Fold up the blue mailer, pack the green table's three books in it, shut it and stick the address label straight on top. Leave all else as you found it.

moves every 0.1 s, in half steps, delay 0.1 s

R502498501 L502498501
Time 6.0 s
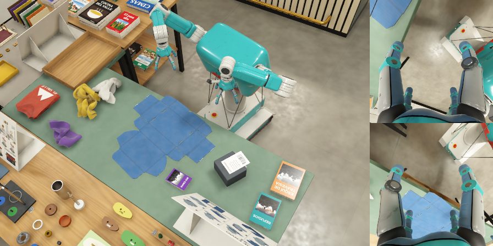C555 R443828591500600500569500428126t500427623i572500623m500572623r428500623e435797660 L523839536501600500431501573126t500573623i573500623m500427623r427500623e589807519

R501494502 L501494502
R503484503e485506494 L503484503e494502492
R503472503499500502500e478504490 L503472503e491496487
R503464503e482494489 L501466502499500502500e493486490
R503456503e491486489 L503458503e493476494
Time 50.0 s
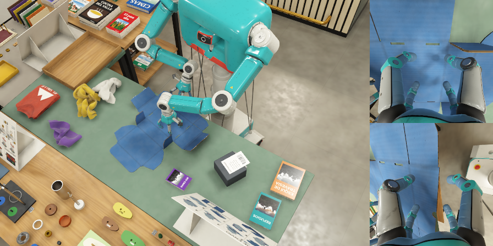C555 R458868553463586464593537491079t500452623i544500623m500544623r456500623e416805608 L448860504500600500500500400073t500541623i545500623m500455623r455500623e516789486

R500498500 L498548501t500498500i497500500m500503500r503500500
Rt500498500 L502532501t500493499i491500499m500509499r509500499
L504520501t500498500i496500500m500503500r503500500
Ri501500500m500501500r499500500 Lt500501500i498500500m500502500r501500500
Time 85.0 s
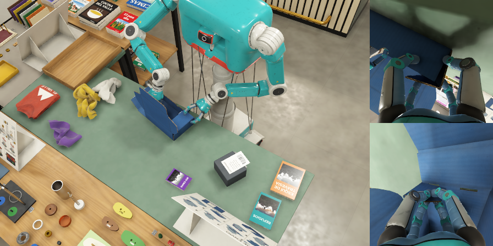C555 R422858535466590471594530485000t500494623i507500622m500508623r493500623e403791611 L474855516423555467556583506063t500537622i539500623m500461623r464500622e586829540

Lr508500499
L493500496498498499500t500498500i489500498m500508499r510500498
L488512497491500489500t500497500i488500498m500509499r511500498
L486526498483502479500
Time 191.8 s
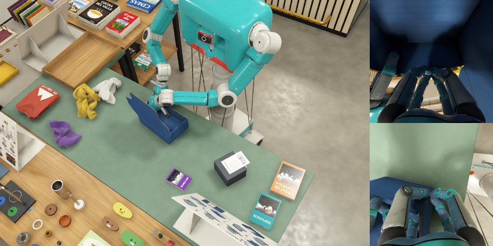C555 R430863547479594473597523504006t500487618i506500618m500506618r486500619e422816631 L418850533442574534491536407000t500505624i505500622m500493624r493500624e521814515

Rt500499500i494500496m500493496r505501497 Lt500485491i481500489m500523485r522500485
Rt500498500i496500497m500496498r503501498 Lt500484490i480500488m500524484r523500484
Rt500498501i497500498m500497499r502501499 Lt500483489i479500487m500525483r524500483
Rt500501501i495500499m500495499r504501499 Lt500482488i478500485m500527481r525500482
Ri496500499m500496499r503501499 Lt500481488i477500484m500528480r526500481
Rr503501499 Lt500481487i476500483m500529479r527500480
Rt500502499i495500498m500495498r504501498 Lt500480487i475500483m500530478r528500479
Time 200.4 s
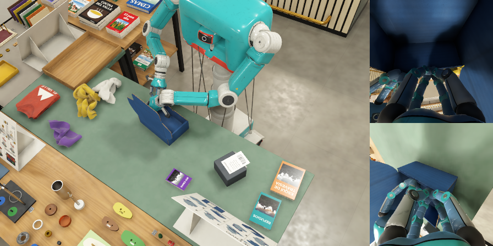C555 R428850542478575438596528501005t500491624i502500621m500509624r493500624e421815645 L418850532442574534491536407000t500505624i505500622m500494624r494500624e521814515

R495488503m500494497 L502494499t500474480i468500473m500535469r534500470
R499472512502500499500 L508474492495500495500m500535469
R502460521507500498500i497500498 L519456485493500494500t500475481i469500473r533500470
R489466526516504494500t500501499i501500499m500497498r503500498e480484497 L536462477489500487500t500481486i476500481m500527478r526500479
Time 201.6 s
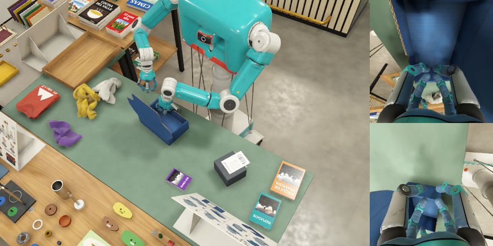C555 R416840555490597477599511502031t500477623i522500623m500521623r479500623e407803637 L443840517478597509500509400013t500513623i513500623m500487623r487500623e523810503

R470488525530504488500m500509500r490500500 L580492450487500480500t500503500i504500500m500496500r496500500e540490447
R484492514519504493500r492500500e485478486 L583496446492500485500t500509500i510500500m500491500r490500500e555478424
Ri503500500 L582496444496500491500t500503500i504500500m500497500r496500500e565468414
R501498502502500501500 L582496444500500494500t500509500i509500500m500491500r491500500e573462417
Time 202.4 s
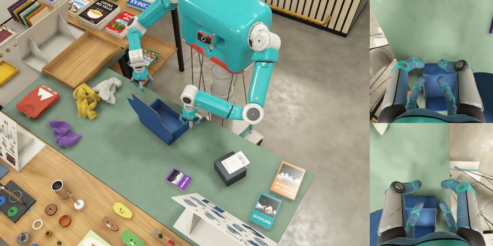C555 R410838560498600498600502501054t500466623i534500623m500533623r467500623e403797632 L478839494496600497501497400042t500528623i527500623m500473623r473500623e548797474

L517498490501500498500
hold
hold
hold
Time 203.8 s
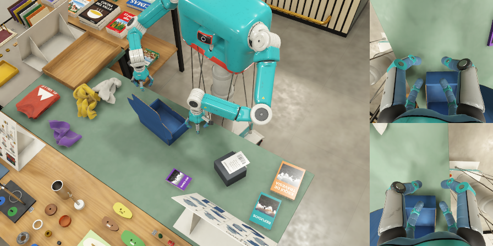C555 R411838560497600498600503501053t500467623i534500623m500533623r467500623e403797633 L484839489498600497501497400063t500539625i538500624m500462624r462500624e554795471

Lt500550475i553500473m500447473r447500473
Li531500477
Lt500512487
hold
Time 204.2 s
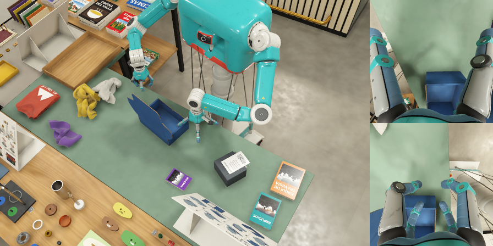C555 R411838560497600498600503501053t500467623i534500623m500533623r467500623e403797633 L484839490498600497501497400126t500601604i600500605m500399604r400500604e554795471

Lt500502498
L517498490500492500500m500497496
L547500472500476500500
L571504460500466500500m500497497
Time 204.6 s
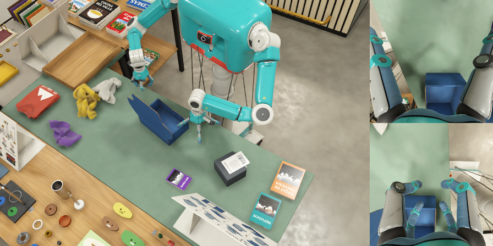C555 R410838560498600498600502501053t500467623i534500623m500533623r467500623e403797633 L487839488498600497506497400126t500604600i602500602m500398602r397500602e556795471

L576504457502464501500
L574502456502462501500
L573502456500462500500
L574504456500464500500t500500499i502500498m500499499r498500498
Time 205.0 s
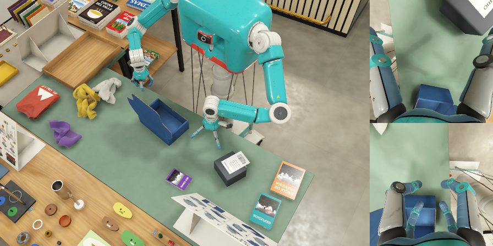C555 R411838560498600498600503501053t500467623i534500623m500533623r467500623e403797633 L503840478499600498534498406126t500604600i602500602m500396600r397500602e573793470

L574504458500464500500t500500499
L574502456500464500500t500500501
L574502456500464500500
L574504456500462500500m500500499r500500499e567478519
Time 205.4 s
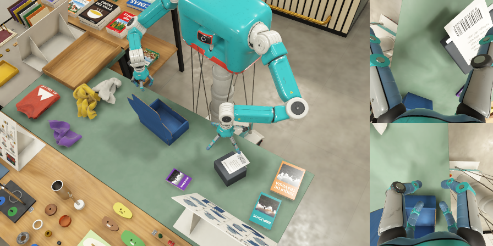C555 R411838560498600498600503501053t500467623i534500623m500533623r467500623e403797633 L519841468499600498558499419126t500603601i604500601m500396601r396500601e590789471

L574504456500462500500
L574502456502464501500
L574502456502464501500
L574504456500462500500t500499501i498500502m500499499r499500499
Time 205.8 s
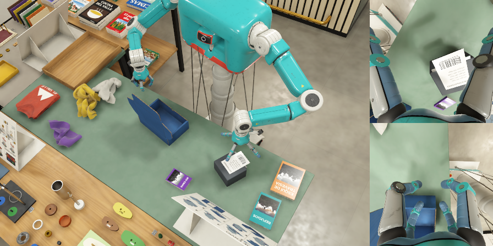C555 R411838560497600498600503501053t500467623i534500623m500533623r467500623e403797633 L535843459499600499579500438126t500604600i604500601m500399603r399500603e604783475

L574504456500462500500t500497504i495500506m500502502r502500502
L574502456500464500500t500499501i499500502m500498498r498500498
L576502457500464500500t500498502i497500503m500501501r501500501
L574502456500464500500t500502498i503500496m500496495r496500495
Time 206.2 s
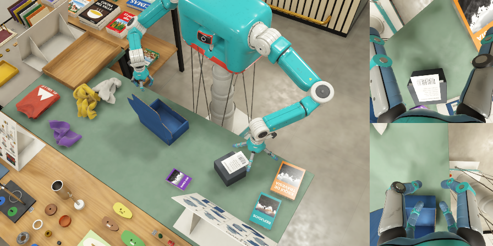C555 R411838560497600498600503501053t500467623i534500623m500533623r467500623e403797633 L551844449500600499593500463126t500602603i600500604m500400605r400500605e615776480

L574504458500464500500
L574504458500462500500t500502498m500497497r497500497e522494519
L574502456500462500500e520496518
L574504458502464499500t500499502e515490513
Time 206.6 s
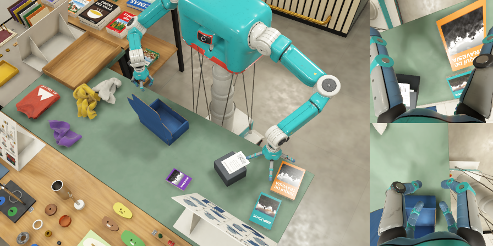C555 R411838560498600498600503501053t500467623i534500623m500533623r467500623e403797633 L568845439500600499600500491126t500603601i600500605m500399603r399500603e621771484

L574502458501464498500t500496504i501500500m500502502r502500502e509494507
L574502456500464500500t500499501i504500496m500501501r501500501
L574504458500464500500t500501499i503500497m500500499r500500499
L559502469500470500500m500498498r498500498
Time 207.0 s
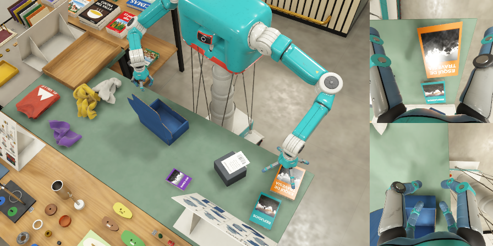C555 R411838560497600498600503501053t500467623i534500623m500533623r467500623e403798633 L584846430500600500598500519126t500601604i601500604m500399604r399500604e623770486

L527500487
Lm500496496r496500496
L500498500
hold
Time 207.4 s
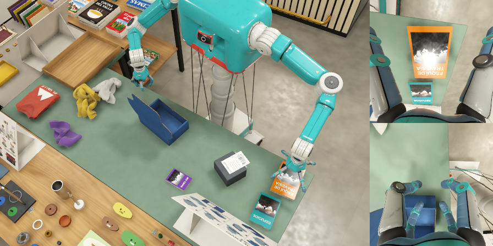C555 R411838560497600498600503501053t500467623i534500623m500533623r467500623e403798633 L589847427500600500596500528126t500603602i603500602m500397602r397500602e623771486

hold
hold
L496540501
L493582502
L493588502500502500500
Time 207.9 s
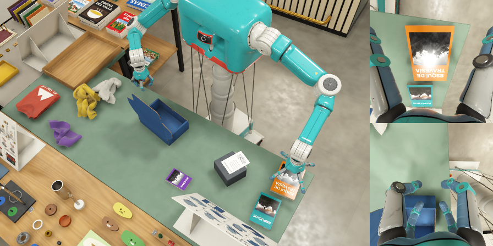C555 R411838561497600498600503501053t500467623i534500623m500533623r467500623e403798633 L589853427500600500596500528126t500603602i603500602m500397602r397500602e622773486

L496568501
L497554503
L501544502
L502526501
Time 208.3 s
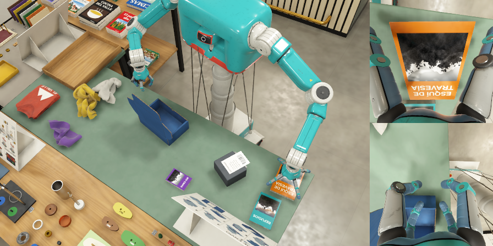C555 R411838560497600498600503501053t500467623i534500623m500533623r467500623e403798633 L588868427500600500596500527126t500603602i603500602m500397602r397500602e617784486

hold
hold
Lt500497502i496500503m500504504r504500504
Lt500488509i488500509m500512509r512500509
Lt500496504i495500505m500506506r506500506
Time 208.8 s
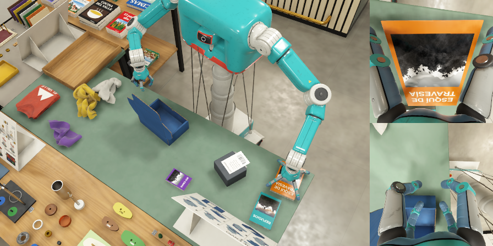C555 R411838560497600498600503501053t500467623i534500623m500533623r467500623e403798633 L588870427500600500596500527126t500602603i602500603m500398602r398500602e616786486

Lt500498501i498500502m500502502r502500502
Lt500499500i498500501m500503502r501500500
Lr499500499
Lt500496502m500504502r498500498
Lt500496503m500502501r497500498
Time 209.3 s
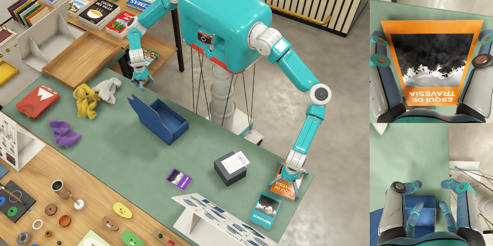C555 R411838560497600498600503501053t500467623i534500623m500533623r467500623e403798633 L588870427500600500596500527126t500594608i592500611m500408611r405500609e616786486

Lt500495504i490500507m500509506r512500509
Lt500492505i484500509m500514509r518500512
Lt500491506i480500511m500518510r522500513
Lt500483509i469500513m500528512r529500514
Lt500482509i466500512m500531512r532500514
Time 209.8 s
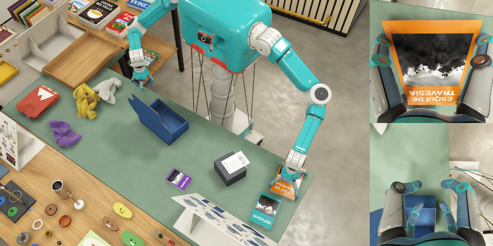C555 R411838560497600498600503501053t500467623i534500623m500533623r467500623e403798633 L588870427500600500596500527126t500590611i588500614m500413614r409500612e616786486

Lt500482509i466500512m500531512r532500514
Lt500482509
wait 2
L502482501
L500460500
L498430499
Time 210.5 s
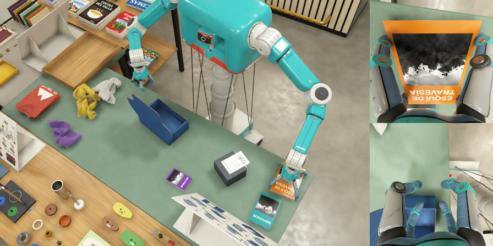C555 R411838560497600498600503501053t500467623i534500623m500533623r467500623e403798633 L588869427500600500596500527126t500589612i586500614m500414615r409500612e616785486

L499410502
L502398501
L500402500
L498438499
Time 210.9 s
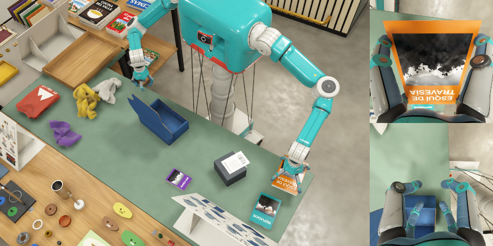C555 R411838560497600498600503501053t500467623i534500623m500533623r467500623e403798633 L588851427500600500596500527126t500589612i586500614m500414615r410500612e622774486

hold
Lt500481509i467501511m501530511r531501513
Li467501511m501530511r531501513
R507496504 L496496505500502500500i467501511m501530511r531501513
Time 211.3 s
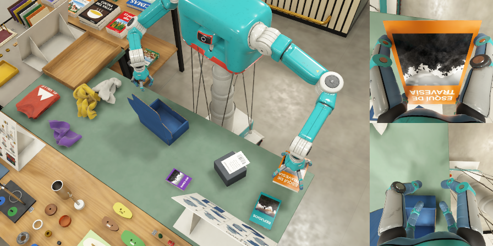C555 R411838560497600498600503501053t500467623i534500623m500533623r467500623e403798633 L588844427500600500596500527126t500589612i586500614m500414615r410500612e623769486

R537496515498502499500e492490512 L475492528499516502500i467501512m501530511r531501513
R572496526497506497500e484480518 L454490554499528502500i467502512m501530511r530502513
R586494534497508495500e493490517 L442490565499534502500i467502512m501530511r530502513
R588494535497508495500e497496510 L440492566498536501500i467502512m501530511r530502513
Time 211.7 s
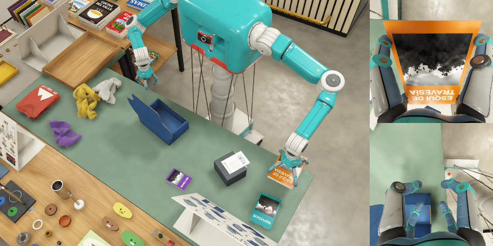C555 R419838563498600497600502499053t500467623i534500623m500533623r467500623e402795635 L582843432499600500599501516126t500589612i586500614m500414615r410500612e625768487

R588494533497508497500e503506505 L440492566499536502500i467502512m501530511r530502513
R587494531497508497500e505508497 L438492566499536502500t501481509i467502512m501530511r530502513
R588494533497506495500e507510491 L439492564499536502500t501481509i467502512m501530511r530502513
R581494529497506495500e506508485 L440492564499536502500t501481509i467502512m502530511r530502513
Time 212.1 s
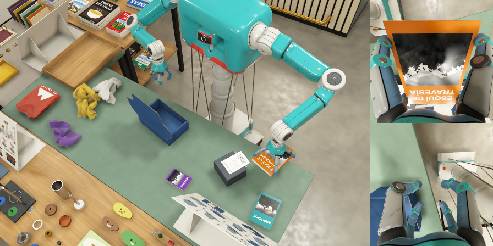C555 R438837570500600494600499492053t500467623i534500623m500533623r467500623e402796635 L569842447498600499599502489126t500589612i586500614m500414615r410500612e626767488

R549496518e503504488 L440492564499534502500t501481509i467502512m502530511r530502513
R517496507 L439492568499536502500t501481509i467502512m502529511r530502513
L438490566499536502500t501481509i467502512m502529511r530502513
L438490566499536502500t501481509i467502512m502529511r530502513
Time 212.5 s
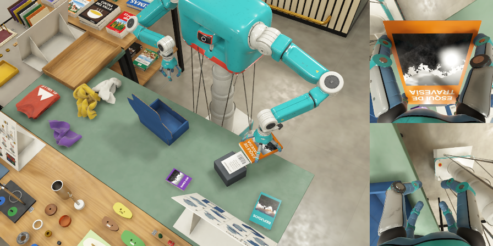C555 R449836574502600493599497490053t500467623i534500623m500533623r467500623e403797633 L556841461497600499593503462126t500589612i586500614m500414615r410500612e623769486

L440492566499534502500t501481509i467502512m502529511r530502513
L440492566499534502500t501481509i467502512m502529511r530502513
L440492566499536502500t501480509i467502512m502529511r529502513
L440492566499536502500t501480509i467502512m502529511r529502513
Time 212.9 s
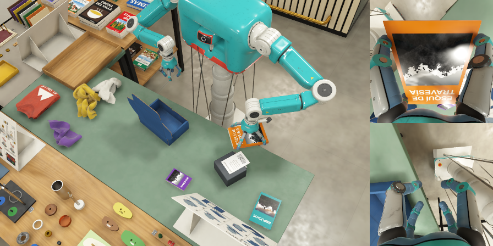C555 R449836574502600493599497490053t500467623i534500623m500533623r467500623e403797633 L542840476496600499579503439126t500589612i586500614m500414615r410500612e616776481

L440492566499536502500t501480509i466503512m502529511r529502513
L440490566499536502500t501480509i466503512m502529511r529502513e433560487
L437490568501536502500t501480509i466503512m502529511r529503513
L438492566500534500500t501480509i466503512m502529511r529503513
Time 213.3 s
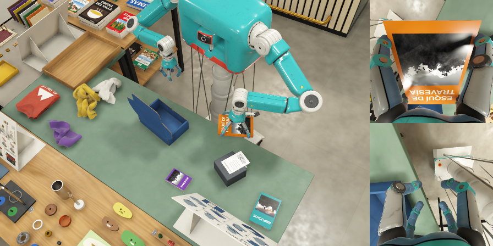C555 R449836574502600493599497490053t500467623i534500623m500533623r467500623e403797633 L529839490494600500559503420126t500589612i586500614m500414615r410500612e604788478

L440492566500536500500t501480509i466503512m502529511r529503513
L439492568499536502500t501480509i466503512m502529511r529503513
L439490568499536502500t501480509i466503512m502529511r529503513e405528492
L439490568499536502500t501480509i466503512m502529511r529503513e398510486
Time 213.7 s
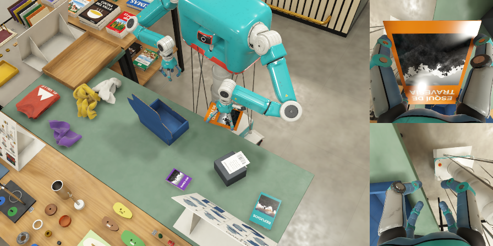C555 R449836574502600493599497490053t500467623i534500623m500533623r467500623e403797633 L516838504494600501535503407126t500589612i586500614m500414615r410500612e584799476

L440490566499534502500t501480509i466503512m502529511r529503513e393492482
L443492561499532502500t501480509i466503512m503529511r529503513e398486486
L466494538499520502500t501480510i466503512m503529511r529503513e438490493
Lt501480510i466503512m503529511r528503513
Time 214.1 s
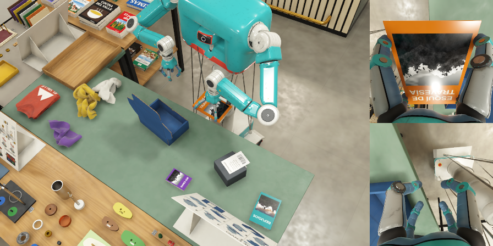C555 R449836574502600493599497490053t500467623i534500623m500533623r467500623e403797633 L503837518493600502510503401126t500589612i586500614m500414615r410500612e561798473

Lt501479510i466503512m503529511r528503513
Lt501479510i465503512m503529511r528503513
Lt501479509i465503512m503529511r528503513 B501500501
Lt501479509i465503512m503529511r528503513 B506500511
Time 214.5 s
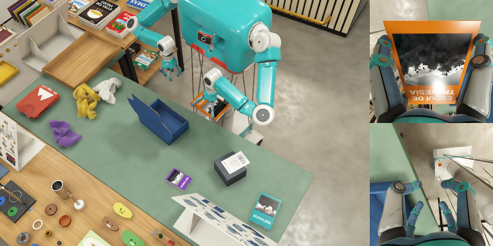C555 R449836574502600493599497490053t500467623i534500623m500533623r467500623e403797633 L502837520493600502507503400126t500589612i586500614m500414615r410500612e559798472

L500496500t501479509i465503512m503529511r528503512 B515500528
Lt501480509i465503512m503529511r528503513 B521501543
Lt501480509i465503512m503529511r528503512 B523501548
L502496501t501480509i465503512m503529511r528503512 B519502538
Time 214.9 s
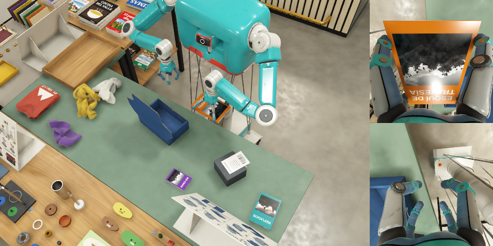C555 R447836565503600493600497497053t500467623i534500623m500533623r467500623e396797621 L502837515492600502514503401126t500589612i586500614m500414615r410500612e563798471

Lt501479510i465503512m503529511r528503513 B510503515
L501494504t501479510i465503512m503529511r528503513 B503505495
Lt501479510i465503512m503529511r527503513 B501505481
Lt501479510i465504512m503528511r527503513 B501504468
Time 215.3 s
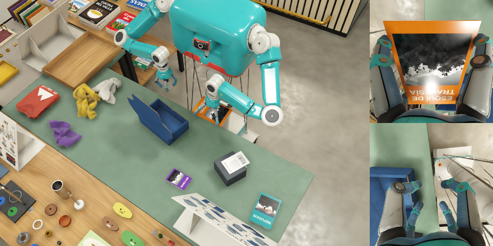C555 R444836557503600494600497504053t500467623i534500623m500533623r467500623e390797609 L503837510492600502521503402126t500589612i586500614m500414615r410500612e567798471

Lt501479510i465504512m503528511r527503513 B500504455
L498496499500502500500t501479509i465504512m503528511r527503512 B500503445
R501498504 Lt501479509i464504512m503528511r527503512 B500501438
R501498502 Lt501479509i464504512m503528511r527504512 B500499432
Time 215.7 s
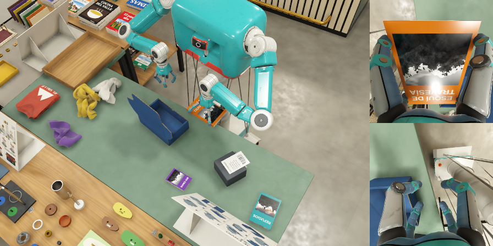C555 R442836565503600493600497492053t500467623i534500623m500533623r467500623e395797623 L495837511493600502508503400126t500589612i586500614m500414615r410500612e554798465

Lt501480509i465504512m503528511r527504512 B500498428
R500498500500502500500 Lt501480509i465504512m503528511r527504512 B500496426
Lt501480509i465504512m503528511r527504512 B501494426
L499498502t502479510i464504512m503528511r527504513 B501492431
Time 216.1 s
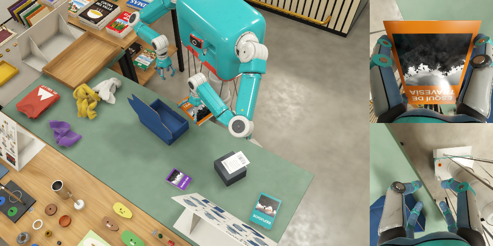C555 R441836579501600493596497471053t500467623i534500623m500533623r467500623e407797645 L482837516493600504487503401126t500589612i586500614m500414615r410500612e529798458

Lt502479510i464504512m503528511r527504513 B501490438
Lt502479509i464504511m504528510r527504512 B501488448
Lt502479509i464504511m504528510r527504512 B501486461
Lt502479509i465504511m504528510r527504512 B501484471
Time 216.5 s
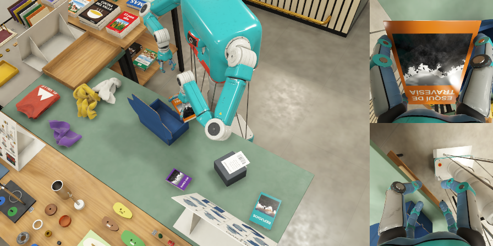C555 R442836591500600492588497453053t500467623i534500623m500533623r467500623e421797663 L470837521494600505469503405126t500589612i586500614m500414615r410500612e506798456

L502496501t502479509i465504511m504528510r527504512 B501483484
R501498498500498500500 L502496499t502479509i465504511m504528510r527504512
R502496501 Lt502479509i465504512m504528511r526504512
Lt502479510i465504512m504528511r526504513
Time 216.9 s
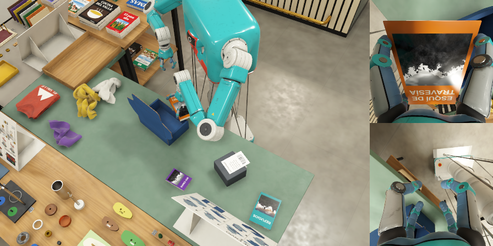C555 R443837594499600493586497449053t500467623i534500623m500533623r467500623e426797667 L468837523494600505464503407126t500589612i586500614m500414615r410500612e500798456

Lt502479510i465504512m504528511r526504513
Lt502479510i465504512m504528511r526504512
Lt502479510i465504512m504527511r526504512
R502498501 Lt502479510i465504512m504527511r526504512
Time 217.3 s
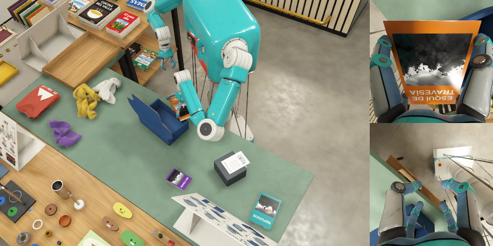C555 R443836594499600493586497449053t500467623i534500623m500533623r467500623e426797667 L468837523494600505464503407126t500589612i586500614m500414615r410500612e500798455

Lt502479510i465504512m504528511r526504512
Lt502479510i465504512m504528511r526504512
Lt502479510i465505512m504528511r526504512 B500500500
L490500499499490498500t502479510i465505512m504528511r526504512
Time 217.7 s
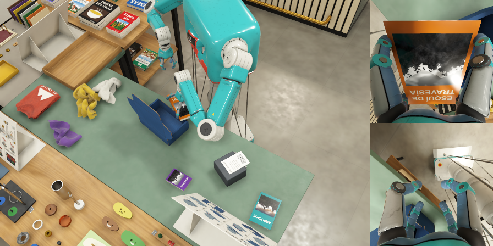C555 R443836594499600493586497449053t500467623i534500623m500533623r467500623e426797667 L468837523494600505464503407126t500589612i586500614m500414615r410500612e500798456

L472508496497476495500t502479510i465505512m504528511r526504512e478490504
L455512491497466495500t502479509i465505512m504528511r525504512e470484504
L447514489495464495500t502479509i465505512m504528511r525504512
L439516487495466495500t502479509i465505512m504528511r525504512
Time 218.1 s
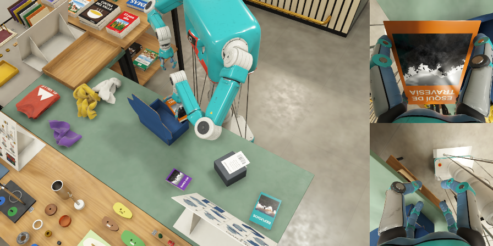C555 R443836594499600493586497449053t500467623i534500623m500533623r467500623e426797667 L462839522496600503479502402126t500589613i586500614m500414615r410500612e496796456

L425518485497470495500t502479509i465505512m504528511r525504512
L418522481499480498500t502479509i465505512m504528511r525505512
L419526479t502479510i465505512m504528511r525505512
L441532481t502479510i465505512m504527511r525505512
